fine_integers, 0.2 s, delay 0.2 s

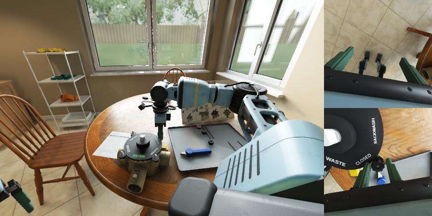R 462 -471 892, 0 0 -100, 58 -82 0, 37. L 538 30 928, 0 0 -100, 0 -100 0, 110. Base. Head -56 27. Camera 187 -76 1270, 50 -74 -45, -83 -56 0
46222,-47070,89160,29939,9503,23,3685,53818,3032,92827,31410,11,2,11000,0,0,0,-9783,4705

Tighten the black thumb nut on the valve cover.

46224,-47094,89138,23305,21042,-30,3634,53820,3030,92797,31412,12,-1,11000,11,2,-1,-9789,4681
